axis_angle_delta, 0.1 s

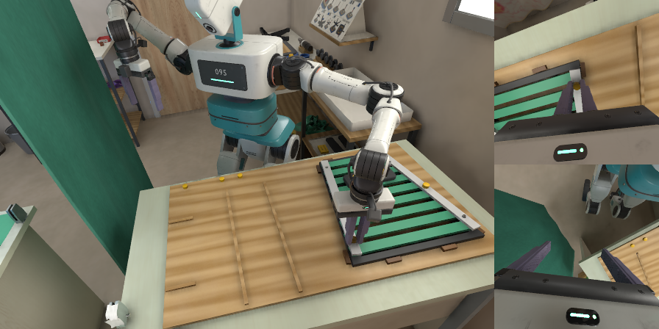R 310 -251 266, 0 0 -100, 0 100 0, 128. L 425 566 61, 1 1 -100, 51 -86 0, 18. Base. Camera 929 592 724, -64 -43 -64, -49 87 -10

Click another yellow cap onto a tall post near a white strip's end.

right position: 0.1 0.1 0.0; rotation: -0.70 0.72 -0.01 0.1
left position: 0.1 0.1 -0.1; rotation: -0.49 0.83 -0.28 0.4; gripper: 0.0
base: 0.0 0.0 0.0
